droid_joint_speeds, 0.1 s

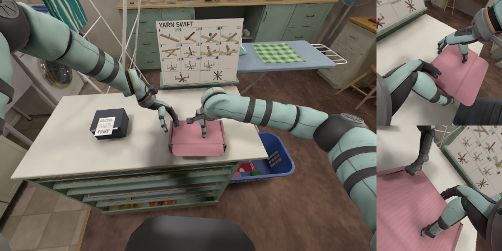R joints 70 35 -69 98 75 -90 92, 493 -22 66, -16 -1 -99, 96 23 -16, 81, tips 13 -9 102, 17 90 104, 3 90 105. L joints 118 39 -147 91 11 42 144, 456 89 111, -65 -39 -65, -76 42 50, 59, tips 13 -3 105, 18 -75 106, 3 -75 106. Torso joints 289. Base. Camera 114 5 551, 62 4 -78, 6 -100 0

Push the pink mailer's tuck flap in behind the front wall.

[0.00, 0.00, 0.00, 0.00, 0.00, 0.00, 0.00, 0.13, 0.000, 0.000, 0.000, 0.000, -0.018, 0.004, 0.000, 0.000, 0.000, 0.00, 0.00, 0.00, 0.00, 0.00, 0.00, 0.00, 0.27, 0.000, 0.000, 0.000, 0.000, 0.000, 0.000, 0.000, 0.000, 0.000, 0.000, 0.000, 0.000, 0.00]
